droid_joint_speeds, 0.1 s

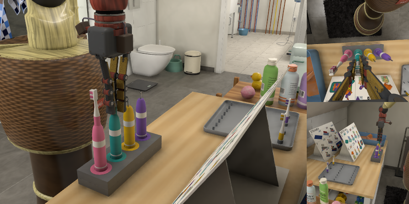R joints 33 -8 60 87 -1 42 -26, 429 -261 982, -1 -1 -100, 11 99 -1, 11. Torso joints 285. Base. Camera 783 -811 1262, -39 84 -39, 91 42 0

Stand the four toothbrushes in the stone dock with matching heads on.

[0.02, -0.01, -0.01, 0.00, 0.00, 0.01, -0.02, 1.00, 0.000, 0.000, 0.000, 0.00]
